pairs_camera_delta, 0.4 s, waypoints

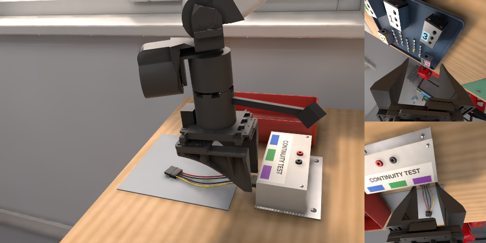R 103 82 518, 14 89 44, -36 46 -81, 45. L -88 249 58, -20 49 85, -32 78 -53, 75. Camera 354, -8 -89 -46

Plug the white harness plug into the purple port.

R: position x=-18 y=-45 z=-18 rotation rx=+0.9 ry=-1.5 rz=+2.7 | L: position x=+0 y=+0 z=+0
